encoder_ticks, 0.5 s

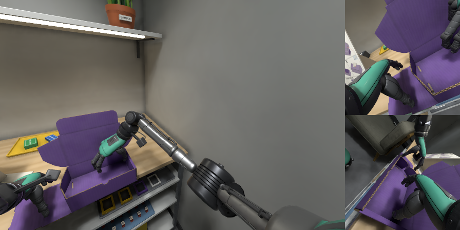R joints 67 9 -38 60 70 -85 -73, 611 -15 70, 19 3 -98, -17 98 -1, 83, tips 15 -2 124, 24 96 125, 6 96 125, -10 40 66, -21 39 59. L joints 50 52 -52 113 26 -70 67, 569 190 46, 17 -11 -98, -97 -20 -15, 96, tips 15 10 124, 24 -104 125, 7 -104 125, -10 -40 66, -21 -39 59. Torso joints 227. Base. Head -26 17. Camera 151 -41 491, 81 -42 -41, -43 -90 6
2813,2156,1619,2728,2842,1081,1215,83,15,-2,124,24,96,125,6,96,125,-10,40,66,-21,39,59,2619,2634,1460,3329,2348,1253,2811,96,15,10,124,24,-104,125,7,-104,125,-10,-40,66,-21,-39,59,227,0,0,2048,1752,2243

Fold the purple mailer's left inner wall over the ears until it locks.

2770,2156,1594,2712,2835,1145,1176,83,15,-2,124,24,96,125,6,96,125,-10,41,66,-21,39,59,2621,2635,1461,3328,2352,1252,2806,96,16,10,124,23,-104,124,7,-104,125,-10,-40,66,-21,-39,59,227,0,0,2048,1752,2243
